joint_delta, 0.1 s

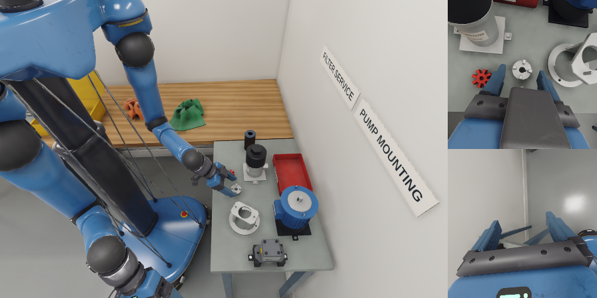R joints 20 -13 140 0 -87 -133, 430 -345 163, 60 -22 -77, -76 -44 -47, 94. L joints -31 -16 120 -29 -76 48, 434 125 42, 62 18 -76, 28 -96 0, 68. Torso joints 669. Base. Camera 606 -330 836, -27 60 -75, 93 36 -4

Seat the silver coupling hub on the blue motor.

L518512464503528499500 B500500500
